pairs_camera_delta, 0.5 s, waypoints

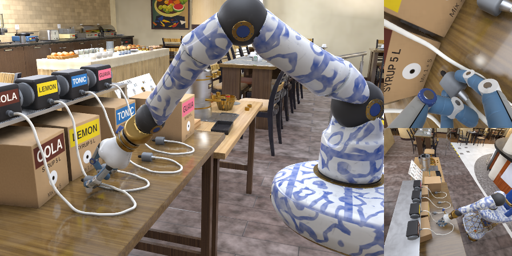R -270 130 1005, -68 61 41, 66 75 -3, 32, tips 0 29 102, 18 10 150, -21 10 151. Base. Camera 1252, 0 -96 -28

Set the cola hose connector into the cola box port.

position x=-51 y=-10 z=-27 rotation rx=-0.2 ry=-7.3 rz=-2.4 grip=-14 thumb thumb_x=+0 thumb_y=+0 thumb_z=-1 index index_x=-12 index_y=+0 index_z=-4 middle middle_x=+11 middle_y=-2 middle_z=-4 | base forward=+0 left=+0 turn_left=+0.0
